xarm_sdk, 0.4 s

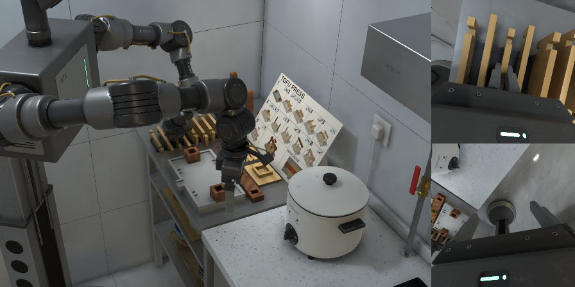R 616 -177 373, 0 0 -100, 0 -100 0, 110. L 255 546 23, -28 41 -87, 82 57 0, 11. Base. Camera 791 -1318 1316, -16 81 -56, 98 19 0
right.set_servo_cartesian([616.5, -177.1, 373.0, -180.0, 0.0, 0.0])
right.set_gripper_position(850)
left.set_servo_cartesian([255.3, 546.3, 23.4, 180.0, -29.8, 124.6])
left.set_gripper_position(85)
base.move(0.0, 0.0, 0.0)

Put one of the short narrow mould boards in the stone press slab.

right.set_servo_cartesian([616.4, -176.9, 373.1, -180.0, 0.0, 0.0])
left.set_servo_cartesian([256.0, 545.0, 60.8, 179.4, -29.6, 126.3])
left.set_gripper_position(0)
